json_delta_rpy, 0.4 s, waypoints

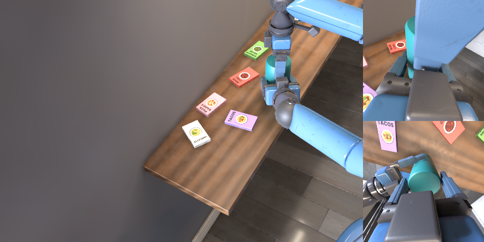R 582 -27 145, 0 0 -100, 63 -78 0, 85. L 582 -27 79, 64 -69 -34, -73 -68 0, 75. Base. Camera 107 727 903, 54 -40 -74, -70 -70 -13

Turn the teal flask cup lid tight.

{"right": {"position": {"x": 0.0, "y": -0.4, "z": 0.3}, "rotation": {"roll": 0.0, "pitch": 0.0, "yaw": 16.9}, "grip": 0.68}, "left": {"position": {"x": -0.2, "y": 0.0, "z": 0.6}, "rotation": {"roll": 0.0, "pitch": -0.1, "yaw": 0.0}, "grip": 0.65}, "base": {"forward": -0.1, "left": -0.1, "turn_left": 0.0}}
